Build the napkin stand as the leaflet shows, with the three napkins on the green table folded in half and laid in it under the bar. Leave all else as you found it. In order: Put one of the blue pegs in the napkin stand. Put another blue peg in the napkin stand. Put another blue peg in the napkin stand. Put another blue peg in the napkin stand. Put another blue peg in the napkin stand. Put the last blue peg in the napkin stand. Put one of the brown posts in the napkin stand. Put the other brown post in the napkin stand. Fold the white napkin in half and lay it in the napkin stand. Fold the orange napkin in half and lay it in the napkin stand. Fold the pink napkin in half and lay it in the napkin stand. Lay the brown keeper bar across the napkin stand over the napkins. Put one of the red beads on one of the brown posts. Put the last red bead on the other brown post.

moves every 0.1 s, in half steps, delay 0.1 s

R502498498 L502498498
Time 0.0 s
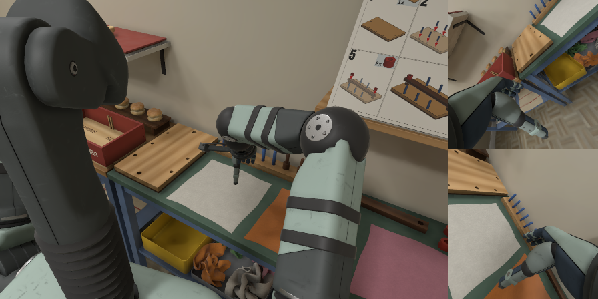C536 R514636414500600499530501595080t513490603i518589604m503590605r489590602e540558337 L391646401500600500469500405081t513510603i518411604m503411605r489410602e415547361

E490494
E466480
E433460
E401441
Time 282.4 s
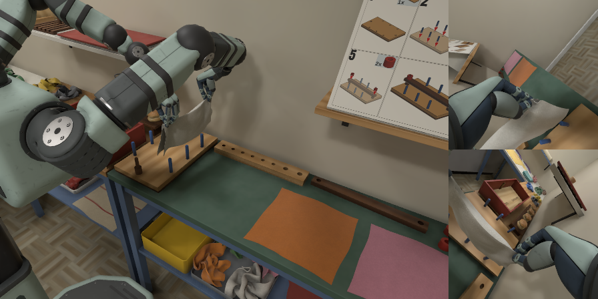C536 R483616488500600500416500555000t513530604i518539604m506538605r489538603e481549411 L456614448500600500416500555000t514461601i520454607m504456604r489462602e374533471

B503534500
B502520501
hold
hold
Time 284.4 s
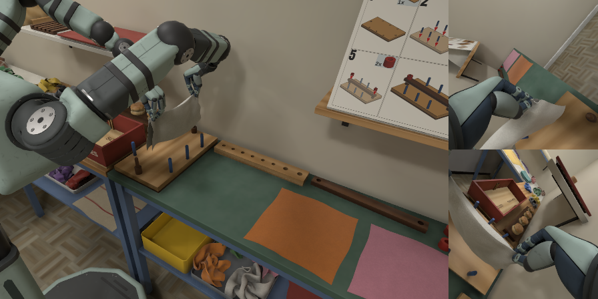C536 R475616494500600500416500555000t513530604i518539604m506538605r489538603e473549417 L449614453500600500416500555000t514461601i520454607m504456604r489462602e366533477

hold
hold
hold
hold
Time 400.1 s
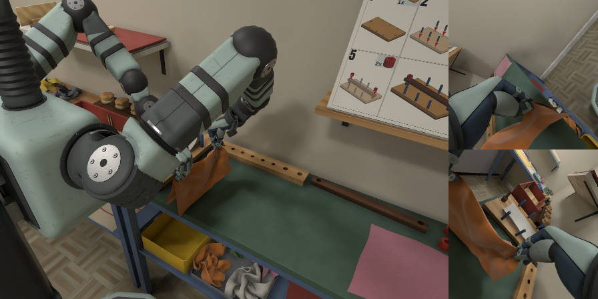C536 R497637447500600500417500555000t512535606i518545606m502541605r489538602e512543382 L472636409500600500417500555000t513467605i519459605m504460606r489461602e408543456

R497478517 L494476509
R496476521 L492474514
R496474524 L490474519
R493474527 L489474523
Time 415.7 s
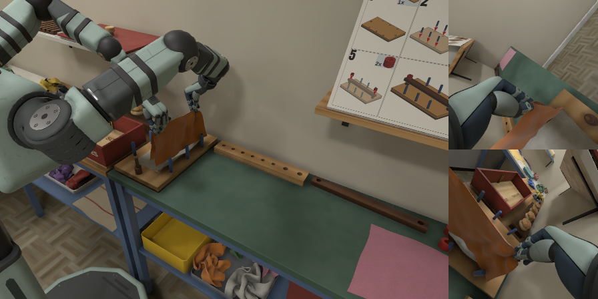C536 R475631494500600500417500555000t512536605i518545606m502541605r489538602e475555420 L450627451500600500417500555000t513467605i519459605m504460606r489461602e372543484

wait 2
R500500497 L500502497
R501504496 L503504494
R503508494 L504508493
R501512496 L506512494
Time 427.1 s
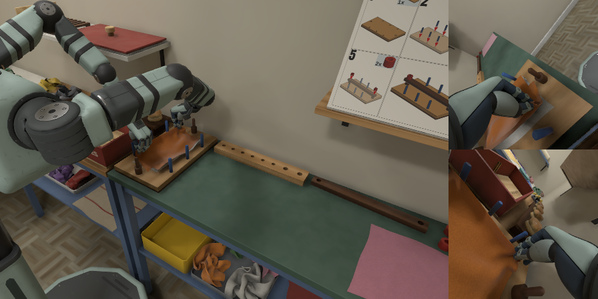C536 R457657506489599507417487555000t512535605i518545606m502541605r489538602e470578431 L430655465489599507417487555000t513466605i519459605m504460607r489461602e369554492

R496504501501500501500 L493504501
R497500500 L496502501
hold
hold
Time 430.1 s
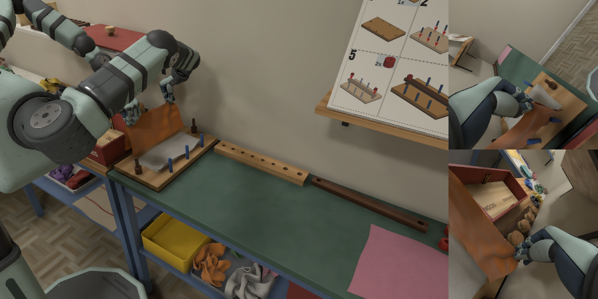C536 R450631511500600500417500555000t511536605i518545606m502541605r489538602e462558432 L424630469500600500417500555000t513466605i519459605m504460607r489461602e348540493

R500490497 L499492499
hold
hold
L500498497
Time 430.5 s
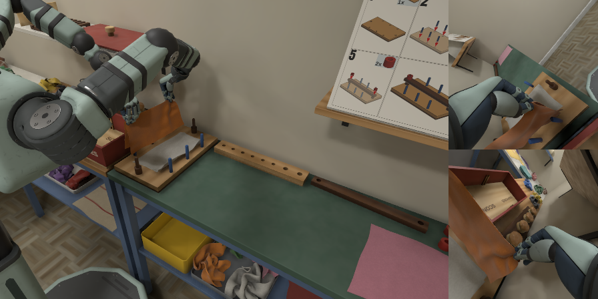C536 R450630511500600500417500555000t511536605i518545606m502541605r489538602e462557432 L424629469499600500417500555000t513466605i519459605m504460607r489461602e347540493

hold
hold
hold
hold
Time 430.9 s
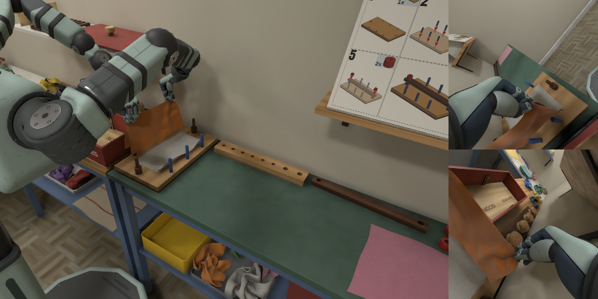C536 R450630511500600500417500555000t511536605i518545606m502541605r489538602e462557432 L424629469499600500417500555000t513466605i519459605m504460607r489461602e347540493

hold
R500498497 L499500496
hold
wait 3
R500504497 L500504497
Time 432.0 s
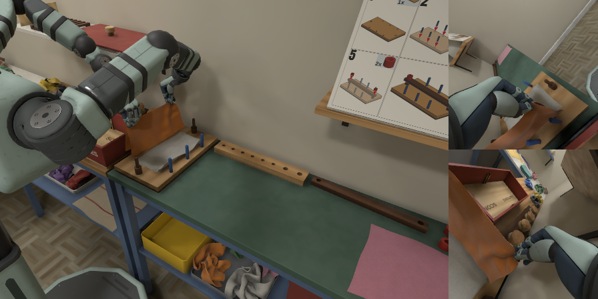C536 R451634510500600500417500555000t512536605i518545606m502541605r489538602e463559432 L425632469500600500417500555000t513466605i519459605m504460607r489461602e349542494

R510518490500500497500e507514501 L510518490499500499500
R513518487499500496500 L511518489499500499500
R514516486 L513516487
R516514487499500499500 L513514487499500496500
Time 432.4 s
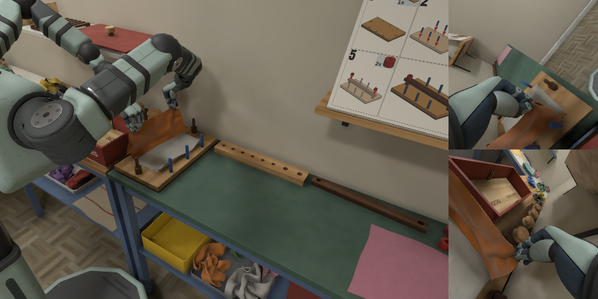C536 R454638508502600499417502555000t511536605i518545606m502541605r489538602e465560431 L427637467501600499417501555000t513466605i519459605m504460607r489461602e353545494

R516512487497498497500 L516514487
R516512487 L514514489499500499500
R516514487500500497500 L514514489499500499500
R514514486 L514514486497500497500
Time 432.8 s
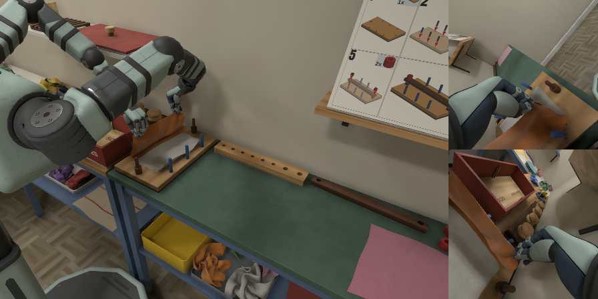C536 R458641506503600498416504555000t511536605i518545606m502541605r489538602e466561431 L431640465503600498417504555000t513467605i519459605m504460607r489461602e357548495

R514512486499500499500 L514514486
R516512487497500497500 L514512489500500497500
R516514487499500496500 L514512489500500497500
R516514487 L514514489499498496500
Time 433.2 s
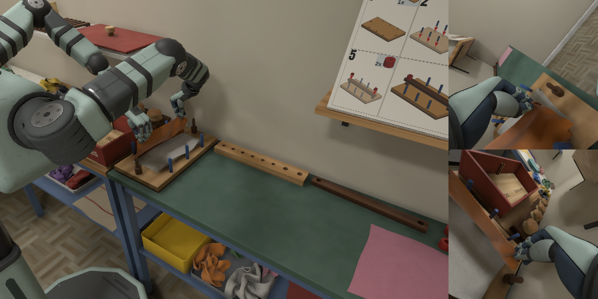C536 R462644503505600496417506555000t511536605i518545606m502541605r489538602e467562430 L435643462505600497417506555000t513467605i519459605m504460606r489461602e361551495

R514512489499500499500 L513514487
R514514489497500497500 L513514487499500499500
R513514487499500496500 L514514489497500497500
R513514487499500496500 L514514489
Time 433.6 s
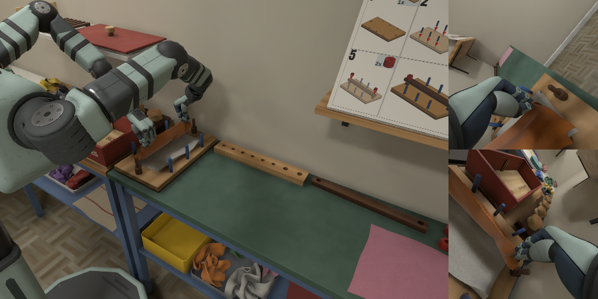C536 R465648501507600495417508555000t511536605i518545606m502541605r489538602e468564430 L438647460507600495417508555000t513467605i519459605m504460606r489461602e364555495

R514514489 L513514487499500496500
R514516489497500497500 L513516487
R514514489 L513516490497500497500
R513514487500500497500 L514514489497500497500e510528504
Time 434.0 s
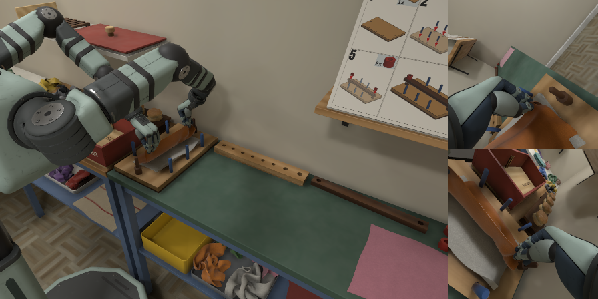C536 R469651499509599494417511555000t511536605i518545606m502541605r489538602e469565430 L442650457509599494417511555000t513467605i519459605m504460606r489461602e368559495

R513514487499500496500 L513514490499500496500
R511512489 L510514490
R510510490499500499500 L510512490499500499500
R508510491499500499500 L508508491499500499500
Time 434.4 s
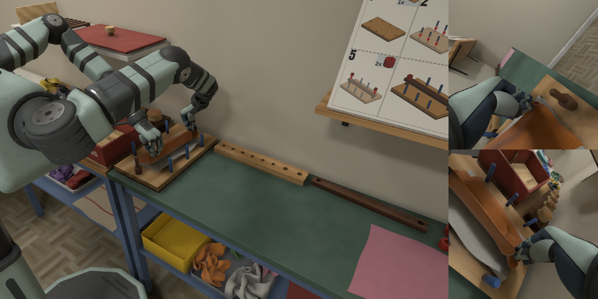C536 R472655496511599493417513554000t511536605i518545606m502541605r489538602e470567429 L445654456511599493417513555000t513467605i519459605m504460606r489461602e370564495

R506506494 L504506493
hold
R499498499
hold
hold
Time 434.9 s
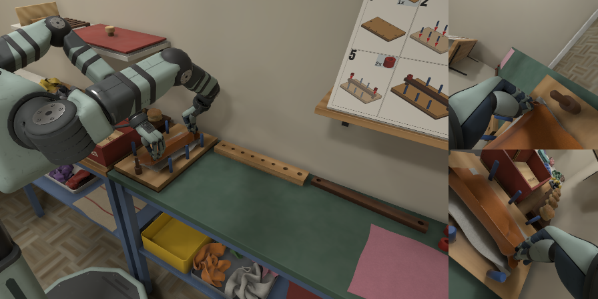C536 R473656496511599492417513554000t511536605i518545606m502541605r489538602e470568429 L446654455511599492417513555000t513467605i519459605m504460606r489461602e371565494

L499498499
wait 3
R497500500t504528488i498483493m502495497r500502500 L496502499t503476489i498512494m500508495r500499500
R496502501t503512495i500494497m501502499r500508501 L494504500t501489495i499502498m499499497r500492501
R494502500t501494499i499506499m501511500r500511500 Lt501505499i500488501m500488499r500486500
R496502499t500487499i498510499m500512500r500515500 L496502501t501511500i501485501m500488500r500486500
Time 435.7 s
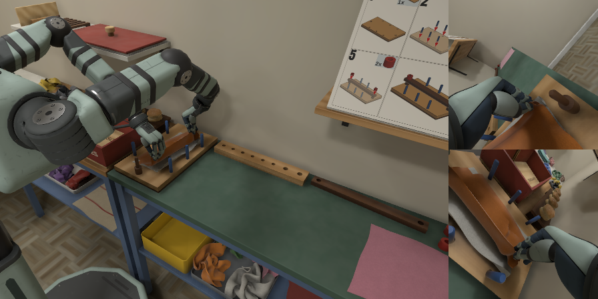C536 R472656496511599492417513554000t513536605i520546606m503544605r489543603e470568430 L445655455511599492417513555000t512466604i517457605m502458606r489457603e371565495

R496502499t500485499i498511499m500512501 Lt501513501i500487500m501486500
Rm500506500 Lt500509501i500494500m501493500r500494500
Rt500496500i500503500m500502500 Lt500503500
Li500501500
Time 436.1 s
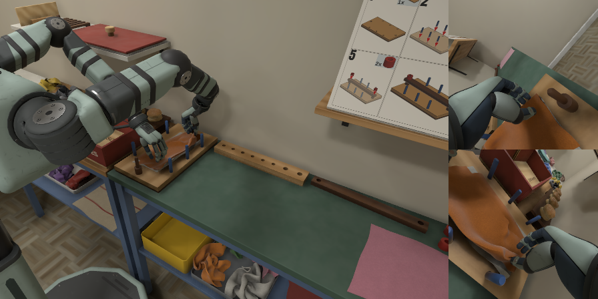C536 R472657496511599492417513554021t512522604i517557605m503556605r489555602e470568430 L445655455511599492417513555021t513477605i518444606m504444605r489445602e371565495

Ri500499500
Rt500501500
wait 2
R497492497 L499494499
R497486497 L499488499
R497480497501500501500 L497480500501500501500
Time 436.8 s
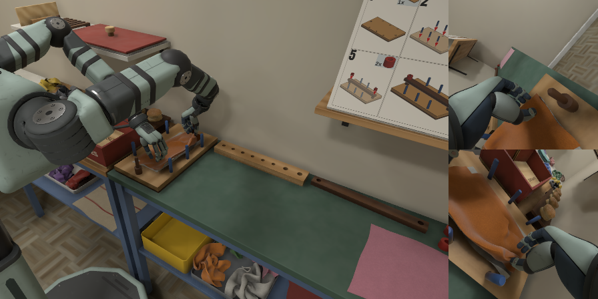C536 R472656496511599492417513554020t513523604i517556605m503556605r489555602e470567430 L445655455511599492417513555020t513477604i518444606m504444605r489444602e370564495

R496474496503500503500 L496474499503500503500
R493468496504500504500 L496468499504500504500
R492464497503500506500 L494464500503500506500
R491462494504500507500 L494464503503500506500
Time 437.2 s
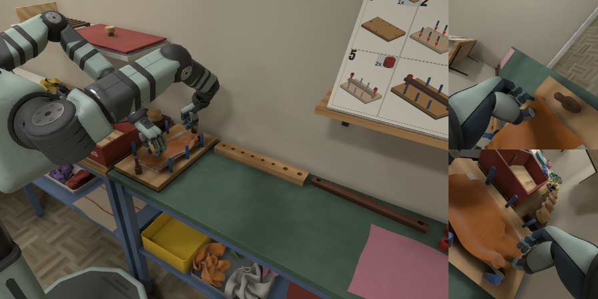C536 R471650496508599494417510555020t513523604i517556605m503556605r489555602e471563428 L444649455509599495417510555020t513477604i518444606m504444605r489444602e370558493

R490464493504500507500 L493466501504500507500
R490466493504500507500 L493468501504500507500
R491468494506500506500 L493470501504500507500
R491474494504500504500 L494474503504500504500
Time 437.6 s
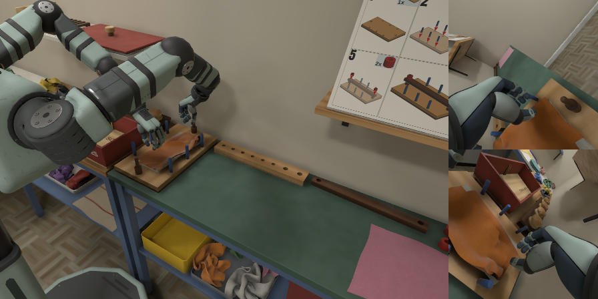C536 R470643495503600498417504555020t513523604i517556605m503556605r489555602e473558424 L443642456503600497416504555020t513477604i518444606m504444605r489444602e369551491

R491480494501500504500 L493480501504500504500
R494484497501500504500 L494484503
R494488497 L497488500501502501500
R497494497501500501500 L497494500
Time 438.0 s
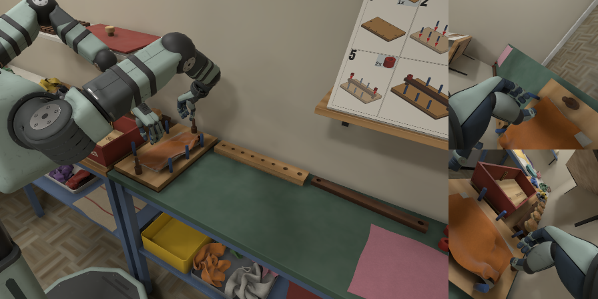C536 R468639495500600500417500555020t513523604i517556605m503556605r489555602e474556422 L442638457501600500416501555020t513477604i518444606m504444605r489444602e368547489

hold
hold
R496498499
hold
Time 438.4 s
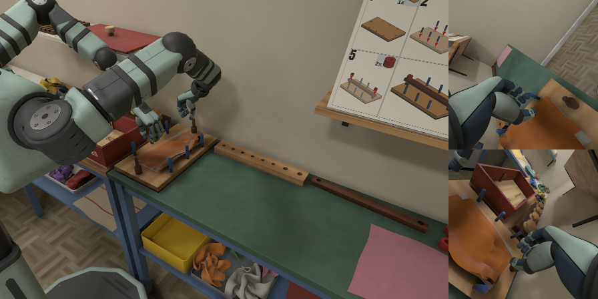C536 R468638495500600500417500555020t513523604i517556605m503556605r489555602e474556422 L442637457500600500417500555020t513477604i518444606m504444605r489444602e368547489

hold
L497498500
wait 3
B500497500
B499488500
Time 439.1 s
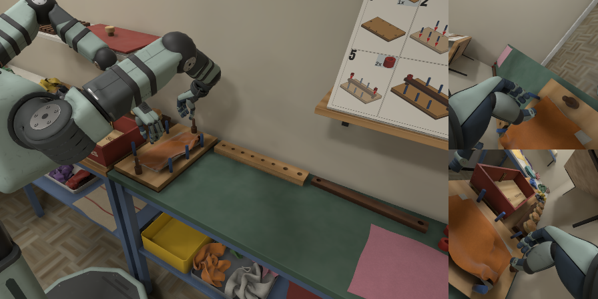C536 R468638495500600500417500555020t513523604i517556605m503556605r489555602e474556422 L442637457501600500417500555020t513477604i518444606m504444605r489444602e368547489

B499476500
B498464500
B497454500
B497448499
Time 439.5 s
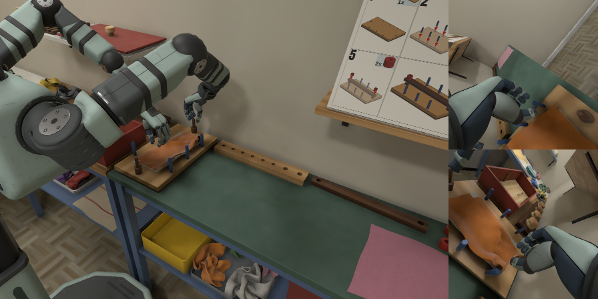C536 R480638486500600500416500555020t513523604i517556605m503556605r489555602e486556413 L454637448501600500417501555020t513477604i518444606m504444605r489444602e380547480

B497445499
B497444500
B497448500
B497454499
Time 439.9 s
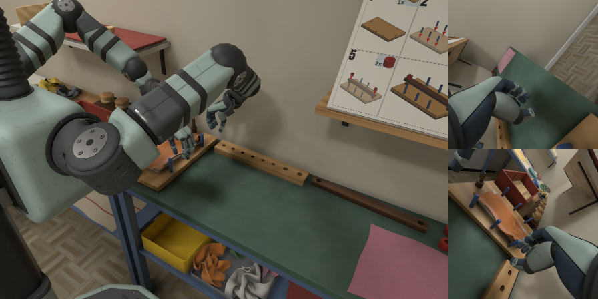C536 R500638471500600500417500555020t513523604i517556605m503556605r489555602e505556398 L474637433500600500417500556020t513477604i518444606m504444605r489444602e400547466

L494498500 B498463499
B499473500
B499486500
hold
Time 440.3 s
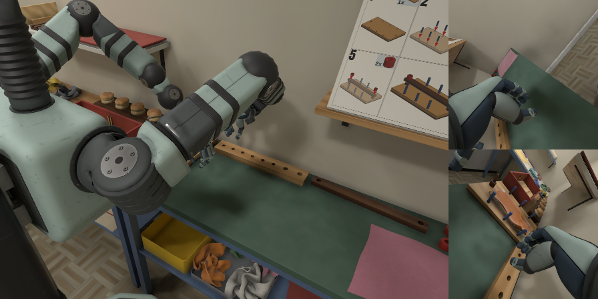C536 R511638463499600500417499555020t513523604i517556605m503556605r489555602e515556391 L485637426500600500417500556020t513477604i518444606m504444605r489444602e409547458

hold
hold
hold
hold
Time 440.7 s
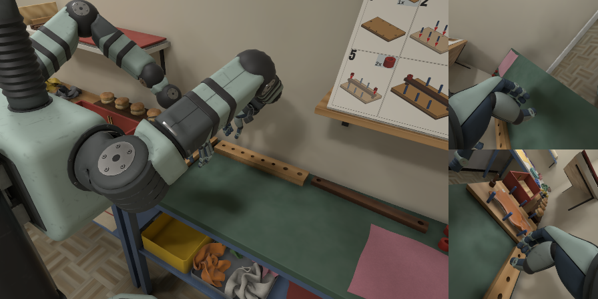C536 R509638464500600500417500555020t513523604i517556605m503556605r489555602e515556391 L483637426501600500417501556020t513477604i518444606m504444605r489444602e409547458

hold
hold
hold
R496500493500502500500 L493498501
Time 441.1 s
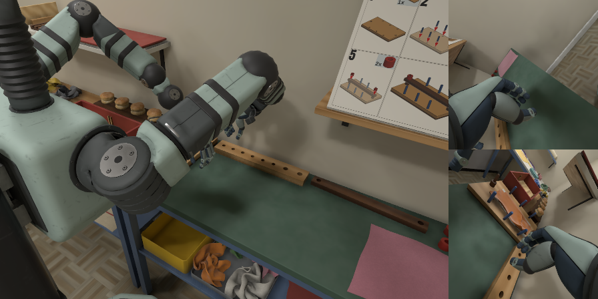C536 R510638463500600500417500555020t513523604i517556605m503556605r489555602e515556391 L484637426500600500417500556020t513477604i518444606m504444605r489444602e410547458

R497500483500506500500 L490498504
R496502473500510500500 L484498507
R493502468500512500500 L480500509
R493504459500516500500 L476500513
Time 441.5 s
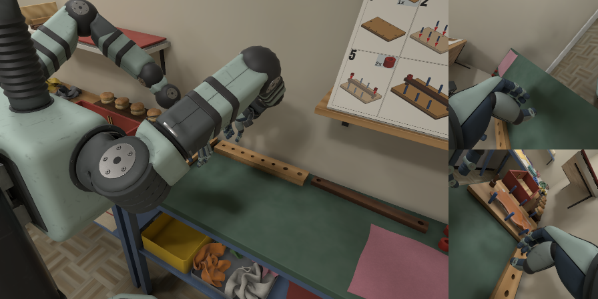C536 R509639458499600500421500561020t513523604i517556605m503556605r489555602e516552387 L481637428500600500417500556020t513477604i518444606m504444605r489444602e407546459

R493506453500518500500 L473498516
R491508443500522500500 L468498519
R490508439500524500500 L465500521
R491508435500526500500 L462498521
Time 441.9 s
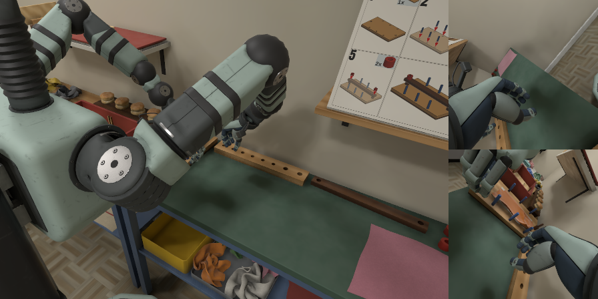C536 R508641447500600500432500573020t513523604i517556605m503556605r489555602e518544379 L475637432501600500417500556020t513477604i518444606m504444605r489444602e401546462

R494508435500526500500 L462498521
R501510439499526499500 L462500521
R509512442499526499500 L463500523
R519512446500528500500 L463498523
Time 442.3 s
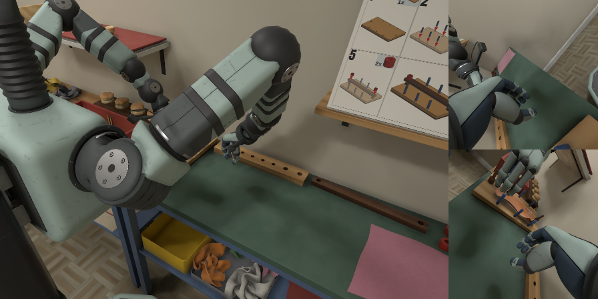C536 R509643433500600500448500585020t513523604i517556605m503556605r489555602e521540369 L467637437501600500417500556020t513477604i518444606m504444605r489444602e393545464

R529510450500528500500 L462498521
R536510454500528500500 L465498521
R539512457500528500500 L463500523
R542512460500528500500 L462500521e463506509
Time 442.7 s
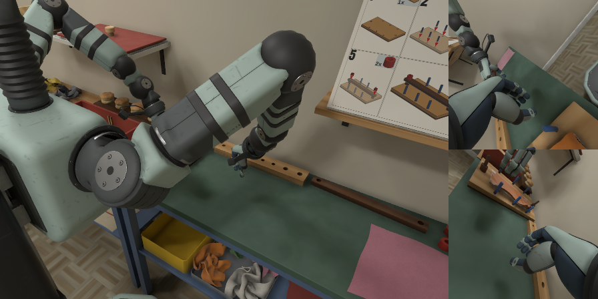C536 R517646423500600500468500595020t513523604i517556605m503556605r489555602e524540360 L459637442501600500417500556020t513477604i518444606m504444605r489444602e385544465

R544512462500528500500 L462500521
R542510460500528500500 L463498523500498500500
R542510460500528500500e512512462 L463498523
R544512459500528500500e512512462 L465498521
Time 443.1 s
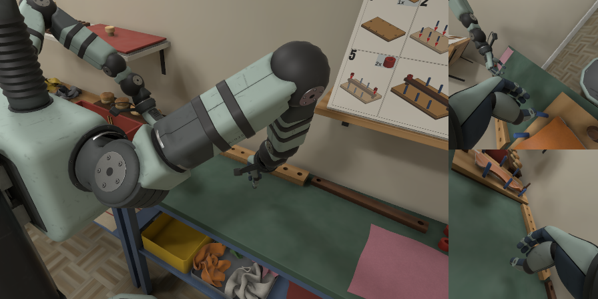C536 R527649414500600500489500599020t513523604i517556605m503556605r489555602e527542351 L451637448501600500416501555020t513477604i518444606m504444605r489444602e376544466

R544512459500528500500e510510467 L466500520
R544510462499526499500e508510472 L470500516
R546510461499526499500 L473500516
R549512459500524500500 L479498513
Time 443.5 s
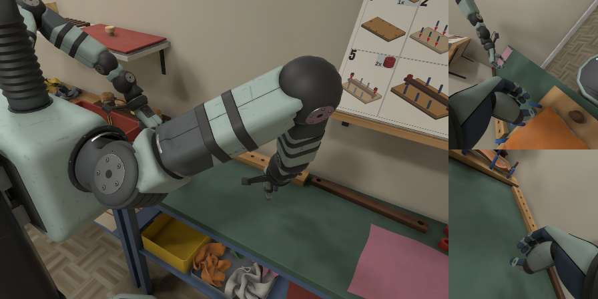C536 R537652406500600500510500599020t513523604i517556605m503556605r489555602e529544343 L444637452500600500416500555020t513477604i518444606m504444605r489444602e370545466

R555512456500522500500 L482498510
R559510454500518500500 L486500506
R563510456500516500500 L490500504
R566510456500512500500
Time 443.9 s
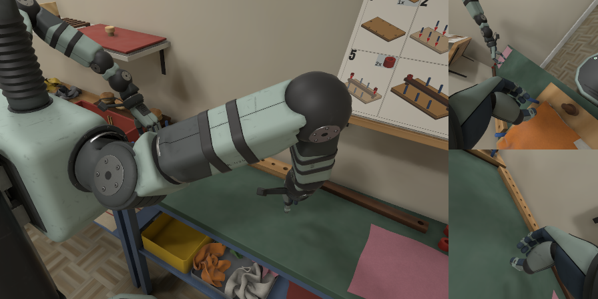C536 R550654396500600500525500597020t513523604i517556605m503556605r489555602e531547337 L442637454500600500416500555020t513477604i518444606m504444605r489444602e367545466

R569510456500508500500
R569508456499508499500
R569508456499508499500
R568510457501506499500
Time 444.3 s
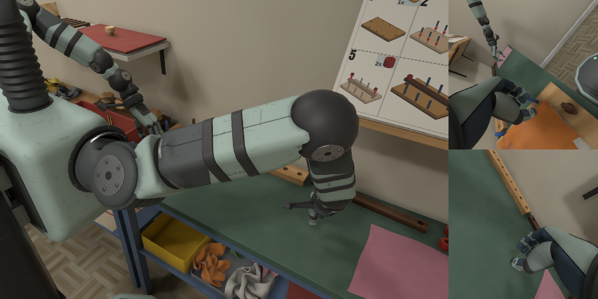C536 R566657386500600500531500595020t513523604i517556605m503556605r489555602e532552333 L442637454500600500416500555020t513477604i518444606m504444605r489444602e367545466

R568510454500506500500
R570508454500508500500e510536482
R569508456501508499500e510540482
R565510457499508499500e510542487
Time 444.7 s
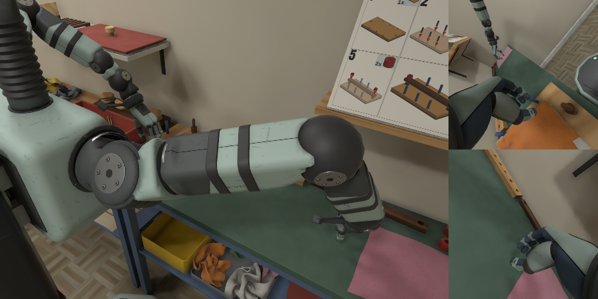C536 R582659377500600500536500593020t513523604i517556605m503556605r489555602e534559328 L442637454500600500416500555020t513477604i518444606m504444605r489444602e367545466

R561512461499506499500e510544493
R553516466500504500500
R544518470500504500500
R532522479
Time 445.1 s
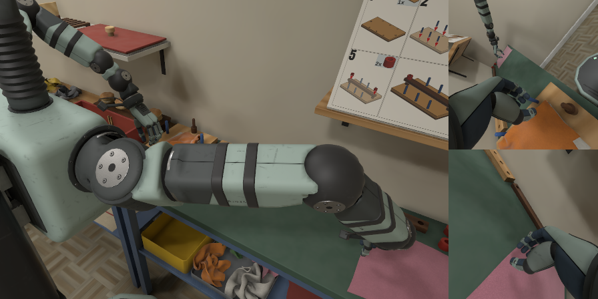C536 R594663369499600500539501592020t513523604i517556605m503556605r489555602e536569327 L442637454500600500416500555020t513477604i518444606m504444605r489444602e367545466

R523522486
R513520490
R507514493
R503506494
